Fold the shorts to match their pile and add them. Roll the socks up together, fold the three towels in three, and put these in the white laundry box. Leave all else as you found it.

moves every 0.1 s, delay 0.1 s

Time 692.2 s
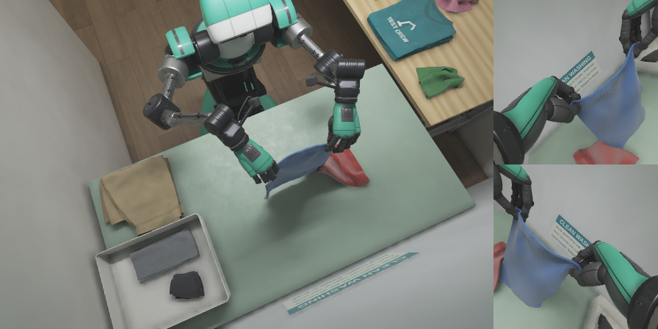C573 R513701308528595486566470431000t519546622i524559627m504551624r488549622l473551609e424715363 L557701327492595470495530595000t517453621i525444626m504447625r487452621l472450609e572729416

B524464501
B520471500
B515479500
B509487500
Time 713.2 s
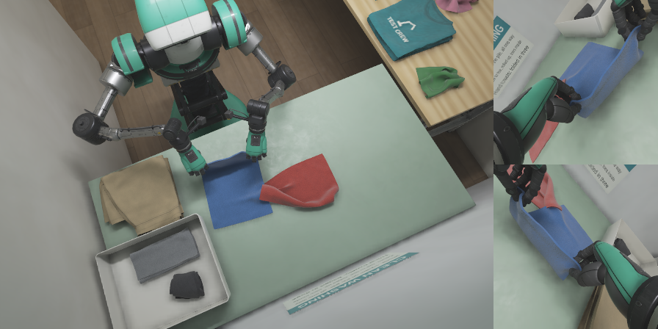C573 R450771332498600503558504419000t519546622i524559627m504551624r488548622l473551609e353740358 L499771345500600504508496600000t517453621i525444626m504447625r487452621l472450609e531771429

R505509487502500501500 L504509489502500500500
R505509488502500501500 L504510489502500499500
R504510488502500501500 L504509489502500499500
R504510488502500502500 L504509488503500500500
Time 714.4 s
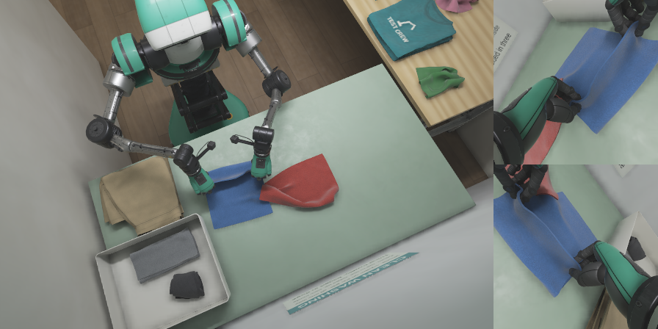C573 R455783317490599513557516420000t519546622i524559627m504551624r488548622l473551609e364743355 L504783331501599516508484598000t517453621i525444626m504447625r487452621l472450609e525767420

R503508489502500502500 L502509489502500500500
R503509490502500502500 L503509489502500500500
R503508490 L503508490502500500500
R501505494501500501500 L502505494
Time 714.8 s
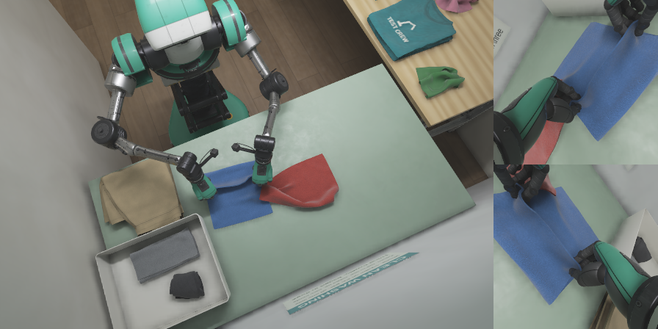C573 R456787312488598517557521420000t519546622i524559627m504551624r488548622l473551609e368744354 L505787325501598520508480598000t517453621i525444626m504447625r487452621l472450609e522765417

L500501498
hold
R500500501
hold
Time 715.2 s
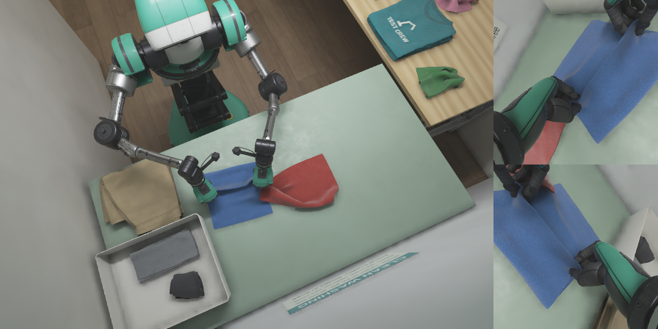C573 R457789311487598518557522421000t519546622i524559627m504551624r488548622l473551609e370744354 L506789324501598521508479597000t517453621i525444626m504447625r487452621l472450609e521765416

hold
R501500500
R501500500
hold
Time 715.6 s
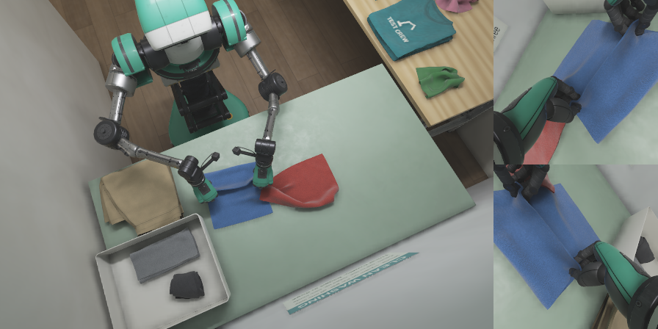C573 R457789311487598518557522421000t519546622i524559627m504551624r488548622l473551609e370744354 L506789324501598521508479597000t517453621i525444626m504447625r487452621l472450609e521765416

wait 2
R500500501 L499499504
R500500502 L498499506t503476487i495521491
Rt500518490i496483493m501497498r499503500l499502500 Lt501485492i496515493m501505497r500497501l500497501
Rt498501498i497494497m500505500r500507500l500505500 Lt500501500i497504498m500497500r500492500l499492501
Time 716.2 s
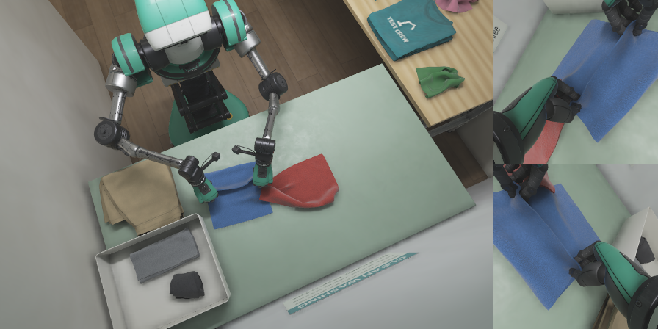C573 R457789311487598518557522421000t519546622i524559627m504551624r488548622l473551609e370744354 L505789325501598521508479597000t517453621i524444626m504447625r487452621l472450609e522766416

Rt497488502i498501499m500509502r500513501l500508500 Lt499514503i498496499m500492501r500491500l500487500
Rt497486502i499502499m500510502r500510500 Lt499516504i498495499m500491501r501493499
R500499500t497486502m500508501r500506500l500508500 Lt499517504i498497499m501492501r500493500
Rt499494501m500503500 Lt500507501m500497500
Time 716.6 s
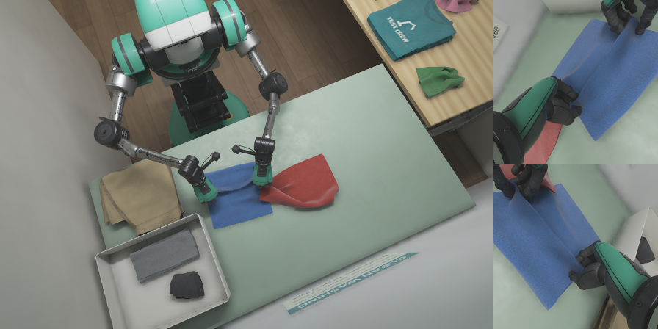C573 R457789311487598518557522421007t516537624i521559626m504559625r488560622l473559609e370745354 L505789325501598521508479597007t515463624i521441625m504440625r488443621l472439609e522766417

Rt500499500m499500500 Lt500501500m500501500l500499500
Rm500499500 Lm500501500
R500499500m500499500 Lt500498500i501501500m500501500
R501499499t500501500 L500499499
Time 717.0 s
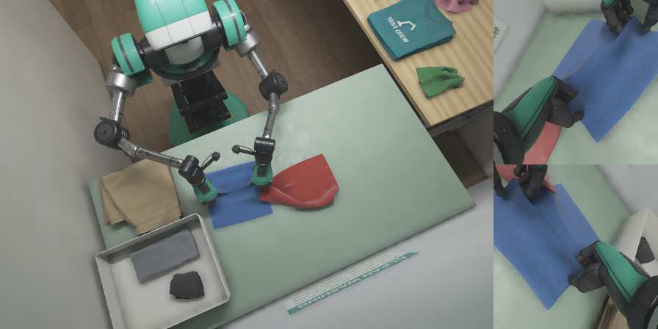C573 R457789311487598518557522421015t515531624i521561625m504562625r488562622l473564609e370744354 L505789325501598521508479597015t515469625i520438625m504438625r487439621l472436609e522766416

R502498498 L500498498
R502498498t500497500i500504500m500503500r500504500l500503500 L499498497t500502500i500498500m500498500r500497500l500497500
R502498498t500494500i500506500m500506500r500506500l500506500 L499499496t500506500i500494500m500494500r500494500l500494500
R502498497 L499498496r500494500
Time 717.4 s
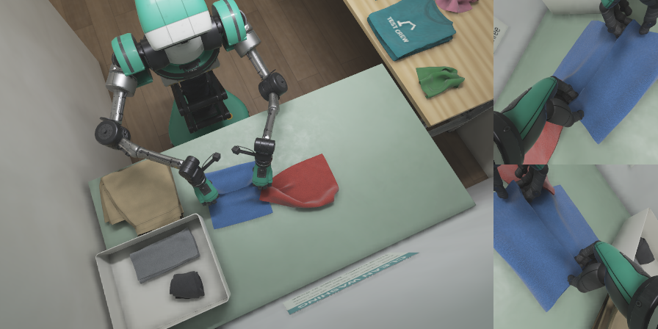C573 R458789310487598518557522421018t515531624i521563625m504563625r488564622l473566609e371744354 L505788324501598521508479597016t515469625i521438625m504437625r487437621l472435609e521765416

R502498497r500503500 L500497497
R501497497t500498500i500502500m500502500r500502500l499502500 L500496497m500499500r500499500
R501491499t500498500i500502500m500502500r500502500l499502500 L500491499t500503500i500497500m500498500r500498500l500497500
R500484500r500502500 L500485500r500498500
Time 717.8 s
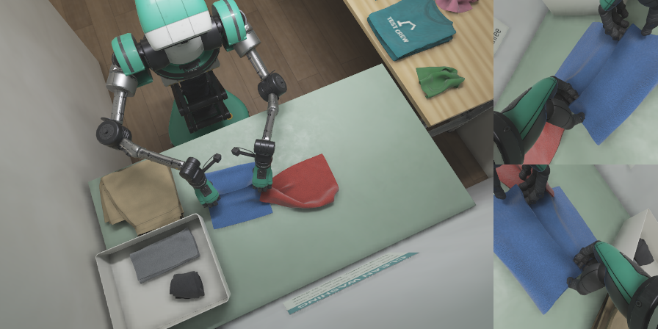C573 R458788309487598518557522421026t515526624i521567625m504568625r487568622l473570609e372744354 L505788323501598521508479597025t515473625i521433625m504433625r487432621l472431609e520764415

R500481501l500501500 L500482501
R499483502499500499500t500497500i500503500m500502500r500503500l500502500 L500483502i500499500m500498500r500498500
R498490505495501497500t500494500i500506500m500506500r500506500l500506500 L499489504495499500500t500506500i500494500m500494500r500494500l500494500
R497496508491503495500 L499496508490499500500
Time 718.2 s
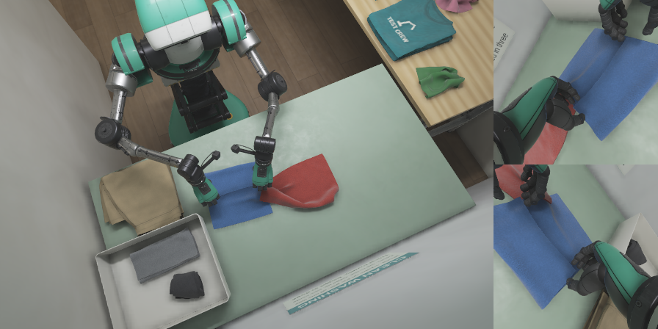C573 R459782309488598517557521421030t515524624i521569626m504570625r487570622l472572609e372742354 L505781323502598521508479597030t515476625i521430625m504431625r487430621l472428609e520761413

R496501515490503493500e475502504 L497500514487500501500
R496502522489503493500 L496501519487500501500
R494503528489503493500 L494503524487499501500
R494504532489503493500 L493504527487499501500
